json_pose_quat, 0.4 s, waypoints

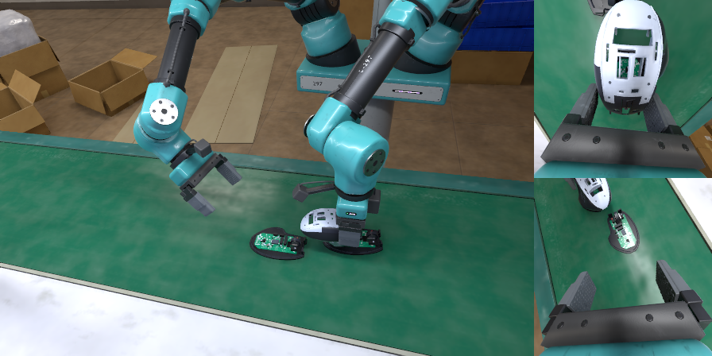R 775 -209 103, 11 71 -70, 99 -14 1, 94. L 752 68 62, 0 0 -100, -99 -10 0, 71. Camera 1246 135 648, -67 -32 -67, -35 93 -10
{"right": {"position": [0.775, -0.209, 0.103], "rotation": [0.252, -0.695, -0.605, -0.295], "gripper": 0.094}, "left": {"position": [0.752, 0.068, 0.062], "rotation": [0.000, -0.743, 0.670, 0.001], "gripper": 0.071}}

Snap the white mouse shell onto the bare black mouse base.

{"right": {"position": [0.754, -0.316, 0.135], "rotation": [0.250, -0.698, -0.601, -0.299]}, "left": {"position": [0.784, -0.016, 0.062], "rotation": [0.000, -0.717, 0.697, 0.002], "gripper": 0.065}}
